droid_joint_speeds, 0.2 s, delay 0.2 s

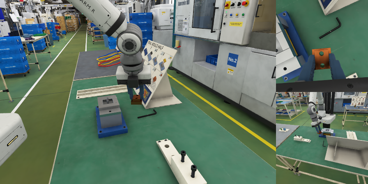R joints -21 32 103 28 40 -86, 568 261 137, 4 33 -94, 100 -7 1, 28. Torso joints 512. Base. Camera 598 -315 405, -4 91 -40, 100 2 -4

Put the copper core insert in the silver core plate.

[-0.31, -0.23, 0.33, -0.03, 0.02, -0.29, 1.00, 0.000, 0.000, 0.000, 0.00]
